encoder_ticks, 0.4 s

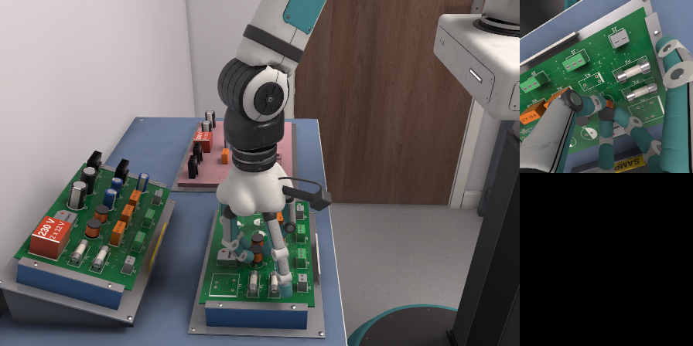R joints -34 46 104 0 30 24, 493 290 55, 0 0 -100, 98 17 0, 15, tips 0 -15 146, 89 -29 145, 9 13 146, -10 13 146, -89 -29 145. Torso joints 816. Base. Camera 455 846 516, 5 -86 -51, -100 -5 -1
1665,2569,3228,2050,2393,2316,15,0,-15,146,89,-29,145,9,13,146,-10,13,146,-89,-29,145,816,0,0,2048

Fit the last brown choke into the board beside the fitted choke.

1665,2578,3224,2050,2389,2316,0,0,-3,139,89,-29,145,3,3,140,-3,5,140,-90,-29,145,816,0,0,2048
